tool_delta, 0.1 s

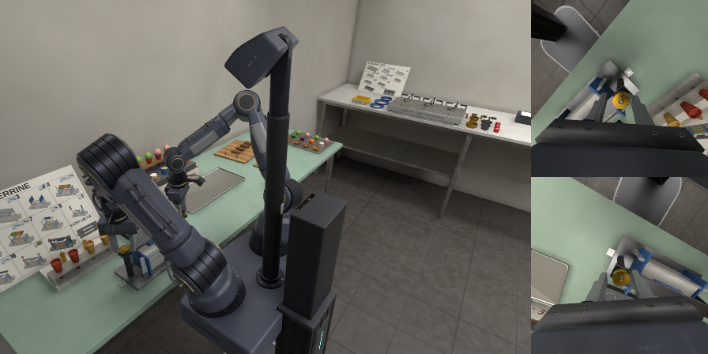R -296 747 1004, 0 100 0, -7 0 -100, 44. L -434 748 802, 0 100 0, -99 0 -10, 44. Base. Camera 888, 2 50 86, 100 -3 0

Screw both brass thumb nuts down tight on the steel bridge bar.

R500499500500500500460 L499500500500500501460 B500500500
